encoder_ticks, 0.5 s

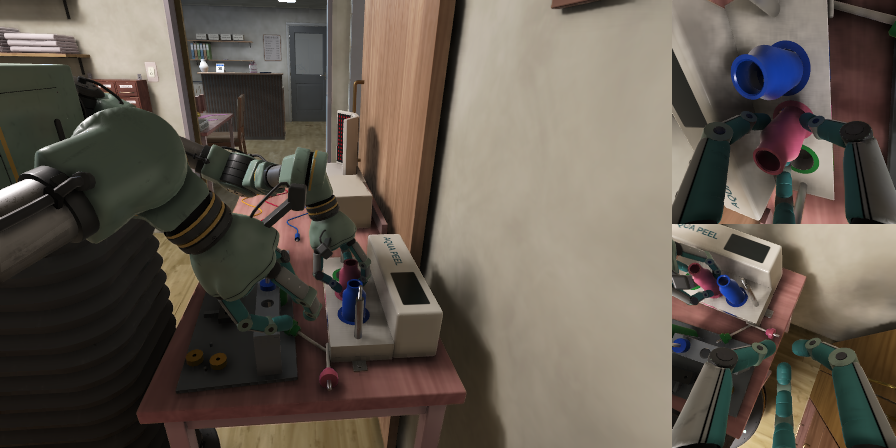R joints 75 63 -69 127 -140 88 -44, 512 -249 200, 53 22 -82, -5 -96 -29, 23, tips 0 -20 147, 17 10 146, -17 10 146. L joints 61 8 -59 81 79 -114 113, 612 0 73, 34 -9 -94, -90 -34 -29, 40, tips 0 28 146, 23 -13 146, -25 -14 146. Torso joints 361. Base. Camera 528 -599 475, 8 91 -42, 100 -8 2
2905,2761,1262,3491,460,3044,1550,23,0,-20,147,17,10,146,-17,10,146,2746,2139,1381,2968,2950,751,3332,40,0,28,146,23,-13,146,-25,-14,146,361,0,0,2048

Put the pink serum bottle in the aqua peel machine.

2905,2761,1262,3491,460,3043,1551,24,0,-20,147,18,10,146,-17,10,146,2742,2139,1384,2970,2947,750,3330,44,0,31,147,25,-14,146,-28,-16,146,362,0,0,2048
